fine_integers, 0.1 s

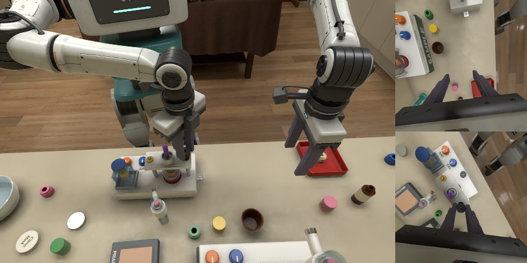R 468 61 178, 0 0 -100, -60 80 0, 27. L 573 324 197, 0 0 -100, -98 21 0, 72. Base. Camera 819 29 663, -64 13 -76, 24 97 -4
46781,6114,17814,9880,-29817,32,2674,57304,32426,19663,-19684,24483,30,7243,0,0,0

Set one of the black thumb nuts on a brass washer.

46762,6114,17436,9857,-29848,22,30,57305,32431,19656,-19686,24485,29,7243,-15,1,-1
